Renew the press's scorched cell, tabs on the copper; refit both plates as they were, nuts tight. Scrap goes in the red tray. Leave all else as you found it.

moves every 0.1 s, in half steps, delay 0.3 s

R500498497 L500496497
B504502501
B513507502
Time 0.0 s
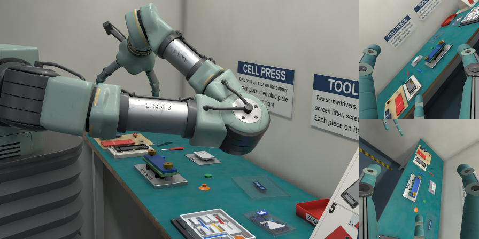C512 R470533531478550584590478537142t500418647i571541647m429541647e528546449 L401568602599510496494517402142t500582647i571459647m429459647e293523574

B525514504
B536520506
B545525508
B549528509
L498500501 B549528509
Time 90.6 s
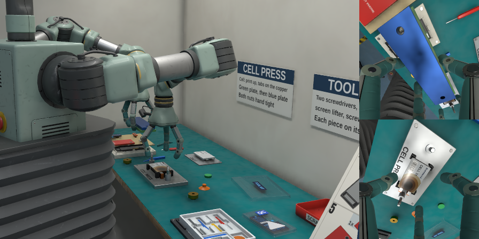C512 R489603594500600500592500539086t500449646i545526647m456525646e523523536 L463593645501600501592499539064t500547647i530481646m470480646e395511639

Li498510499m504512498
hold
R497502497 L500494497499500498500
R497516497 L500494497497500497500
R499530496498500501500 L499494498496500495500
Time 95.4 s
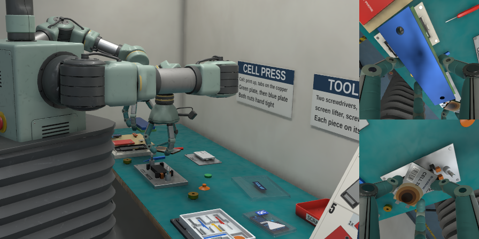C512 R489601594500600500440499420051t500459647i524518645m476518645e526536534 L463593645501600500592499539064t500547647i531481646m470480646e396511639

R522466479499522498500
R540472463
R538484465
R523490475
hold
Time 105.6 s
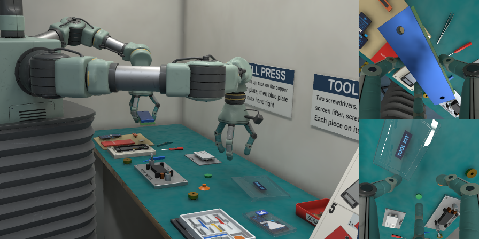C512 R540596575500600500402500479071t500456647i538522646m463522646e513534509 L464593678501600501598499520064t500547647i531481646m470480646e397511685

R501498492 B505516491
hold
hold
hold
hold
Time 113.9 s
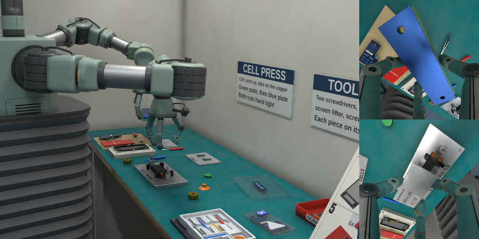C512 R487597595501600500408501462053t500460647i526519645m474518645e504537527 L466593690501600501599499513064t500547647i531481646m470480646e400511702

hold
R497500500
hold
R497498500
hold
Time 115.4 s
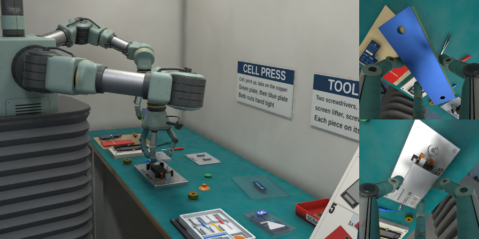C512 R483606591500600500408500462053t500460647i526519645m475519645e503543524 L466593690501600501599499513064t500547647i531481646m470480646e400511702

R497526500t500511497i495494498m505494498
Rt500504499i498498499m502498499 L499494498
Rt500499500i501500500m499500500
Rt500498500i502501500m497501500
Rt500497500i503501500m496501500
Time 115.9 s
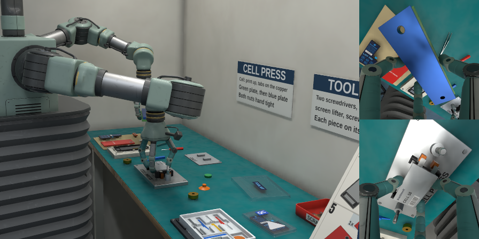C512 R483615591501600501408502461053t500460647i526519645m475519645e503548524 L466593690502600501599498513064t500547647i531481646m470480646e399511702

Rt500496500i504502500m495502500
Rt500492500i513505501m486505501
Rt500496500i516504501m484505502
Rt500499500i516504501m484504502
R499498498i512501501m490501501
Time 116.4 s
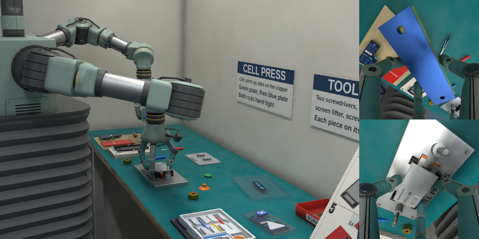C512 R483615591501600501408502461060t500456647i528521645m473521645e503549524 L466593690502600501599498513064t500547647i531481646m470480646e399511702

R499496498i502499500m499499500
R497486497i496498500m503498500
R497472497m504498500
R499454498
R497444500 L497494500500500500500
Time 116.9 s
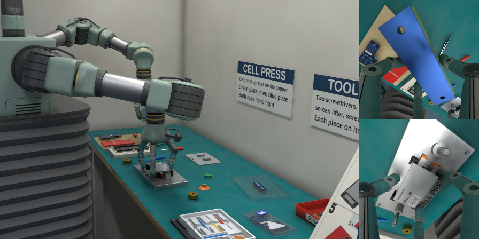C512 R483615591501600501408502461085t500452647i546525647m455526647e503549524 L466593690502600501599498513064t500547647i531481646m470480646e399511702

R497446500
R496456498i499500500
R499472498
R499484498
hold
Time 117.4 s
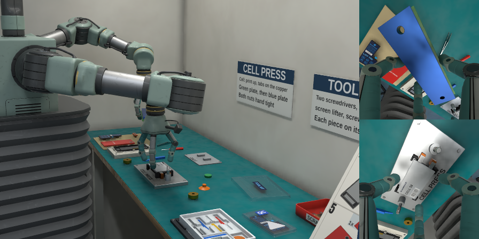C512 R483608591501600501408502461079t500453647i541524647m459524647e503544524 L466593690502600501599498513064t500547647i531481646m470480646e399511702

hold
L499496498500500500500
hold
hold
hold
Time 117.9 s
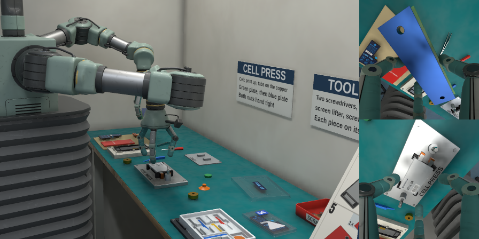C512 R483604591501600501408502461079t500453647i541524647m459524647e503542524 L466593690501600501599499513064t500547647i531481646m470480646e399511702

R502482493500494500500t500509500i493496500m507496500 L500494482
R509470482500488500500t500512500i490494500m510494500 L506494464500498500500
R526470454500480500500t500512500i490494500m510494500 L515494435500496500500
R545480423500472500500t500512500i489494500m511494500 L523494412500492500500
R559490397498464501500t500506500i494497500m505497500 L529496389500490500500
R569494384498460501500t500506500i495497500m505497500 L533494372500490500500
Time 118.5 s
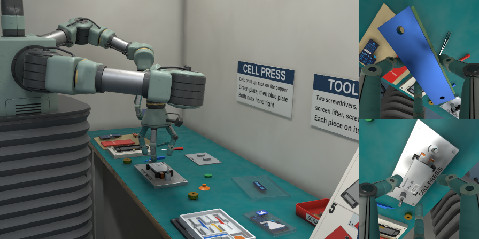C512 R483603590501600501409502458067t500460647i536521647m464521647e503541523 L467593688501600501599499513064t500547647i531481646m470480646e400511701

R572496381497458500500t500503499i498498499m503498499 L535494362500490500500
R574498380499456498500t500507498i493496498m508495498 L535494360500488500500
R572498381499456498500t500501500i498499500m502499500 L535496360500488500500
R570502382500456500500 L535496360500488500500
R561522398498458501500t500497501 L535496360499488498500
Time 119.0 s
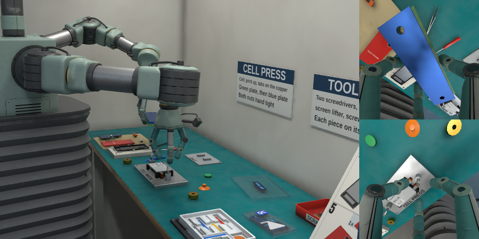C512 R495601572500600501421501438043t500472647i526515647m474515647e498536501 L473593667500600501598499519064t500547647i531481646m470480646e411510693

R548546417498460501500 L534496358499488498500
R530558448499470498500 L535496360499488498500
R514552473499480498500 L534496361499490498500
R503534492 L534494361499490498500
L534496361499490498500
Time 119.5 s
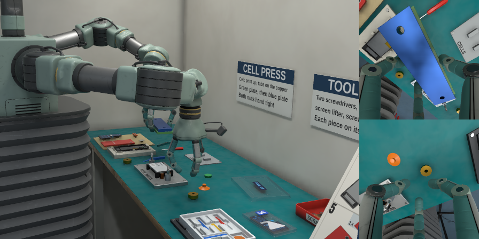C512 R509604550500600500443500418040t500472647i524514646m476514647e488535483 L481593638500600501596500528064t500547647i531481646m470480646e426511677

L534500361500488500500
L532510368500488500500
L526532394500490497500
L517552428500492497500
L507558462
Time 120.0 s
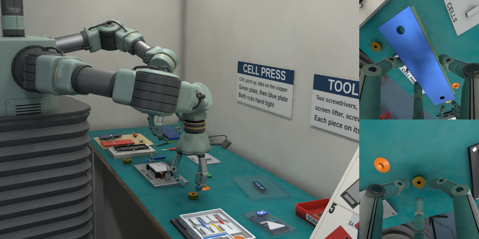C512 R511611546500600500450500413040t500472647i524514646m476514647e487537482 L489593610500600501594500535064t500547647i531481646m470480646e438514655

L503548485
L499528496
hold
hold
hold
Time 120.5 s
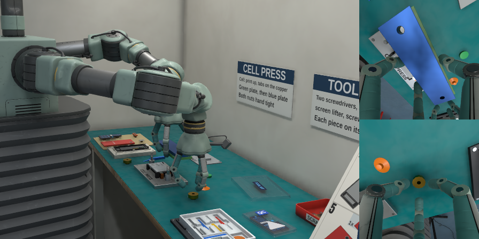C512 R511611546500600500450500413040t500472647i524514646m476514647e487537482 L493603595500600501592499540064t500547647i531481646m470480646e443522641

hold
R497514500 L482496494500498500500
R500530500 L468496490
R500542500 L454496484
R499540498t500505500i497498500m504498500 L449498483
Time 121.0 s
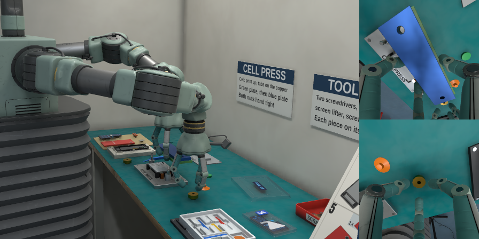C512 R511611546500600500450500413040t500472647i524514646m476514647e487537482 L493605595500600501592499540064t500547647i531481646m470480646e443524641

R497528500t500513500i490494500m511494500 L450498482
Ri490494500 L456498485
Rt500503498i495497498m505497498 L470496489
Rt500504496i493496495m508495494
Rt500509494i488493492m513492491 Li497510498m503512498
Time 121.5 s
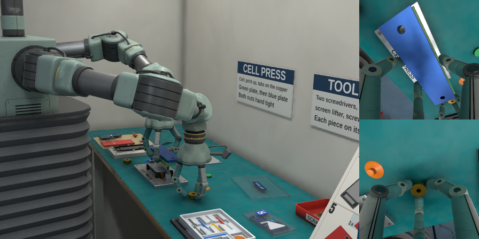C512 R511619546500600500450500413027t500479647i519511647m481511647e488539483 L485605592500600501591499541064t500547647i531481646m470480646e443522643

Rm512493493
Rt500509496
Ri489495495m511493495
hold
hold
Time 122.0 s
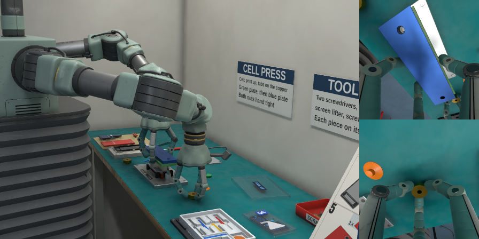C512 R512619546500600500450500413024t500480645i517509645m483510645e488540483 L483606591500600501591499541064t500547647i531481646m470480646e443521643

R496494501
hold
hold
hold
L494496500502500496500
hold
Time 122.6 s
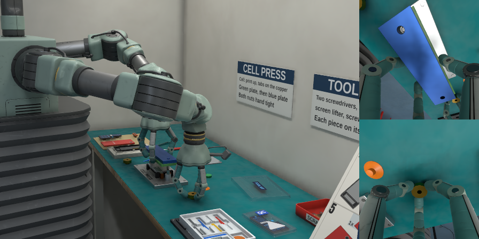C512 R511619546500600500450500413024t500480645i517510645m482510646e488540483 L482605591500600501591500541064t500547647i531481646m470480646e443521643

L494500500502500496500
L497502500
L497506500
L498506501498500501500
hold
hold
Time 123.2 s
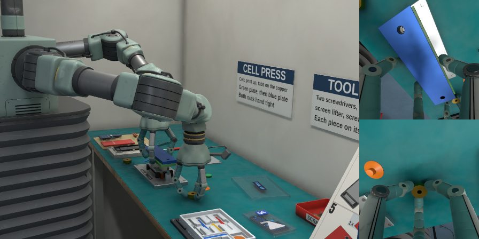C512 R511619546500600500450500413024t500480645i517510645m482510646e488540483 L482606591502600502591498541064t500547647i531481646m470480646e443521643

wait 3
L497496500
L497500500
L497504500
L496506501
L496504501
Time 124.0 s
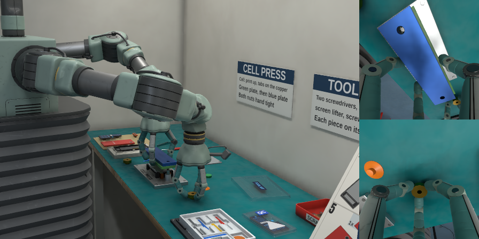C512 R511619546500600500450500413024t500480645i517510645m482510646e488540483 L482607591501600501591499541064t500547647i531481646m470480646e443523643

hold
L497498500
hold
hold
hold
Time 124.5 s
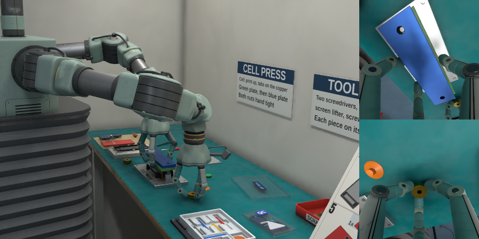C512 R511619546500600500450500413024t500480645i517510645m482510646e488540483 L482609591501600501591499541064t500547647i531481646m470480646e443524643

L497502503
L497510503
L497516503
L497518500t500487498i496506498m502509498
L497512500t500496500i499503500m501503500
Lt500501500i501500500m499500500
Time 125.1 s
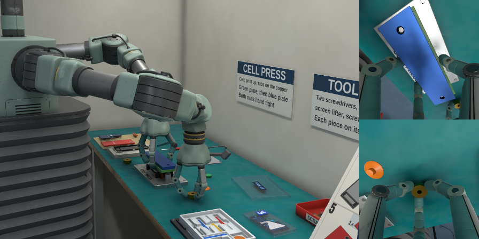C512 R511619546500600500450500413024t500480645i517510645m482510646e488540483 L482611591501600501591499541064t500547647i531481646m470480646e443525643

Lt500502500i503499500m498499500
Lt500503500i504499500m497499500
Rt500508497i490493495m512492494 Lt500504500i505498500m496498500
Li509496500m490496500
Lt500500499m491497500
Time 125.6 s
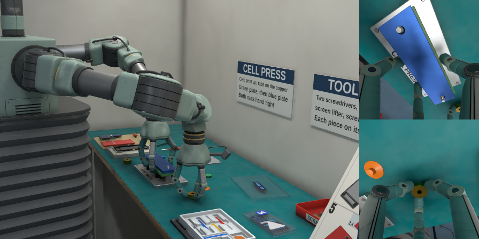C512 R511619546500600500450500413024t500480645i517510645m482510646e488540483 L482613591501600501591499541068t500550647i532480646m469479646e443527643

Lt500497499
Lt500495499m497500500
Lt500497500
hold
Lt500498500
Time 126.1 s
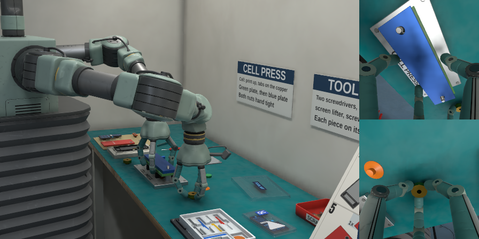C512 R511619546500600500450500413024t500480646i518509645m483509646e488540483 L483613591501600501591498541081t500551646i541476646m459476646e443527643

Lt500498500
hold
R498486501500498500500 L496488501t500498500
R497470500500494500500i489495495m511493494 L496470501
R495444504500486500500 L491446505500496500500t500499500i493505500m507504500
R491416511500476500500 L485424516500490500500t500501500i490506500m510506500
R478402529500466500500 L466424537500480500500t500501500i490506500m510506500
R463402552500460500500 L445446565500472500500i490506500m510506500
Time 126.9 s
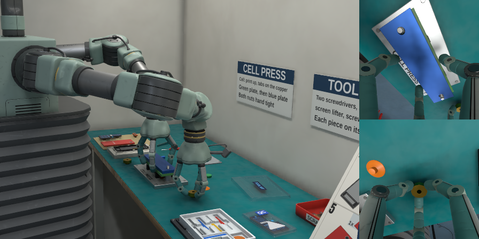C512 R511617546500600500452500413024t500480646i518509645m483509646e488539483 L483611591501600501591499541080t500548647i541476646m459476646e443526643

R447420577500456500500 L426472589498466501500t500499500i496502500m504502500
R437446596500454500500e544472573 L417490603498462501500t500494500i496502499m504502499e474488575
R432470602500454500500 L412496606498460501500t500497500i498501500m502501500
R431486601500456500500 L411500605498462501500t500490500i496502500m504502500
R440494587500462500500 L419514596497462500500t500488500
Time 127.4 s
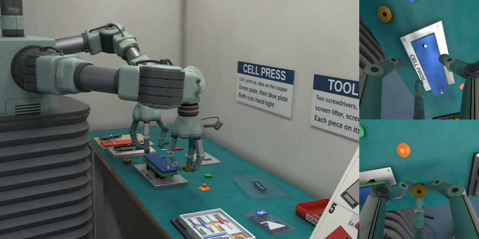C512 R506600555500600500474500403024t500480646i517509645m483509645e490534486 L474600601501600501583499555061t500548647i529483646m471483646e439516654

R451496568500470500500 L433540578500464500500t500488500i497502500m503502500
R468496546500458500500 L452558554500470500500t500494500i499501500m501501500
R481498524500424500500 L472560529501480502500t500496499i493504498m508504498
R492498509500390500500 L486546512500488500500t500497500i500500501m500500501
R496496501500368500500 L494524502500494500500t500497499i498501499m502501499
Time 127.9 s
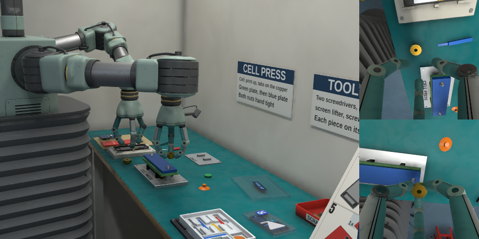C512 R494598573500600500502500400024t500480646i517509645m483509645e498531502 L458604621501600500566499575045t500533647i525486646m475486646e428515675

R497496500500360500500 Lt500492498i493504497m506504497
R496496501500356500500 Lt500499500i499500500m499500500
R497496503500356500500 Lt500497499i496502499m504502499
R497496503500356500500 Lt500502501i506497502m495497502
R498496501500356500500 Lt500501501
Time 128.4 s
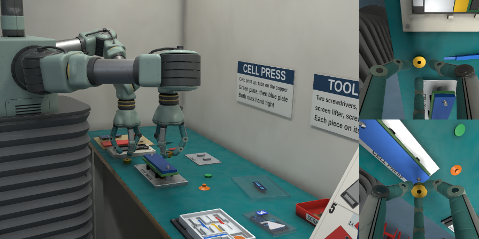C512 R493598575500600500572500431024t500480646i517509645m483509645e500528506 L456611623500600500560499580032t500527645i519489644m481489644e427521679

R497496500500354500500e499470508
R497498500500354500500 L497498500
R497498500499354498500t500509496m510492494
R497496500499380498500
R497496500499422498500
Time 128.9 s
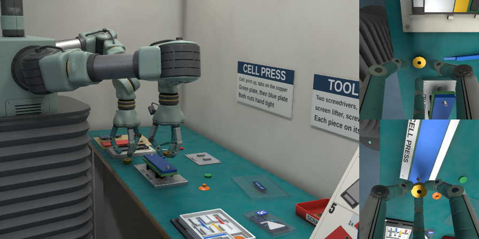C512 R493598575500600500597500524024t500480646i517509645m483509645e499523507 L456611623500600500560499580039t500528646i524486646m477486646e427521679

hold
hold
hold
hold
R497512500 L497514503
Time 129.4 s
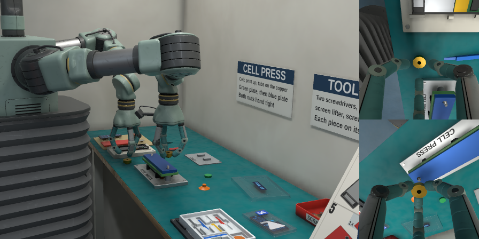C512 R493598575500600500564500577024t500480646i517509645m482508645e499519508 L456611623500600500560499580040t500528646i524486646m476486646e427521679

R496526501i491494496m510494495 L497530505
R496536501501500502500 L497542505498500501500
R498536501 L498542504t500496500i497501500m503502500
R498530501t500508497i492495496 L498530501t500489500i491505500m509506500
R497522500500508500500m509494496 Lt500488500i490505500m509506500
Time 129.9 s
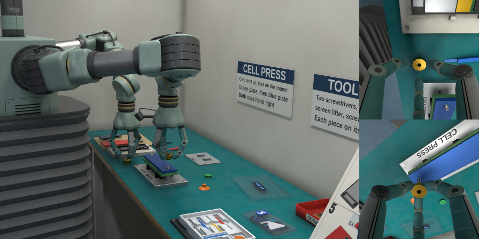C512 R493600575500600500563500577024t500480646i517509645m482509645e499520508 L456614623500600500560499580040t500528646i524486646m476486646e427522679

R497512500500544500500 L497504500t500498500i498501500m501501500
R497504500500586500500m509495496 Lt500498498i497502498m504502498
R497500500500618500500 Lt500495496i492505495m509505495
R497500500500634500500 Lt500495497i493504496m508504496
R497500500500640500500
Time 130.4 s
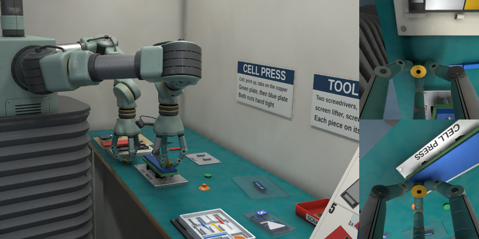C512 R493606575500600500572500570024t500480646i518509645m483509646e500524509 L456619623500600500560500580027t500520647i519489647m481490647e428527679

R497500500500642500500m508493496
R497500500500642500500 Li494503498
R496500498500642500500
R496500498500642500500
R496500498500644500500
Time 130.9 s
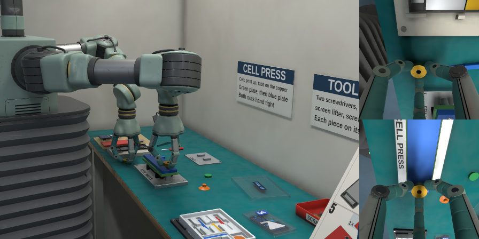C512 R493606575500600501599500485024t500480646i518508645m483510646e500529507 L456619623500600500560500580024t500520645i518490645m483490646e428527679

R496500498500644500500i490497496m508492496e499526498
R494500500498644501500
R494500500498642501500
R494502500498642501500
R494500500500642500500
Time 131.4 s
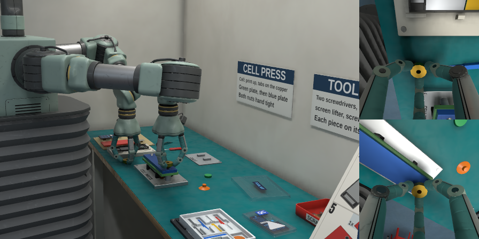C512 R493606575500600501542501409024t500480646i518509645m483510646e500535506 L456619623500600500560500580025t500520645i518490646m483490646e428527679

R494500500500642500500
R494500500500642500500
R496500501500642503500
R496500501500642503500e498526501
R496500501498642501500
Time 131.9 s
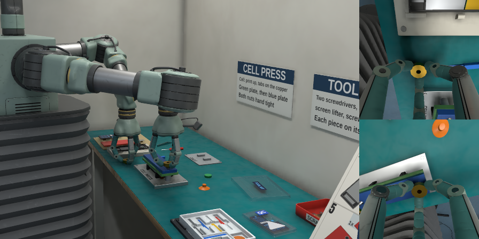C512 R493606575500600501448501415024t500480646i518509645m483509646e499540505 L456619623500600500560500580024t500520645i518490646m483490645e428527679

R496500501500642500500
R496500501500642500500
R496502501500642500500
R496502501498642501500
R496500501500642503500
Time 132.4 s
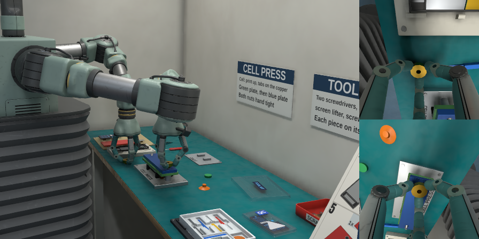C512 R493606575500600501400500496024t500480646i518509645m483509646e499545505 L456619623500600500560500580024t500520645i518490646m483490645e428527679

R496500501501642502500 Lt500496499i493504497m506503498
R496500501500642500500
R496500501500636500500
R496500501500598500500
R497500503500556500500
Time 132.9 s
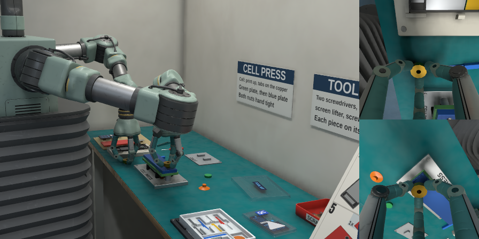C512 R493606575500600501441500581024t500480646i518509645m483509646e498552505 L456619623500600500560500580025t500520646i518490646m483490646e428527679

hold
hold
hold
hold
R497500500500494500500t500504498i495499498m504497498 L497484500500500497500
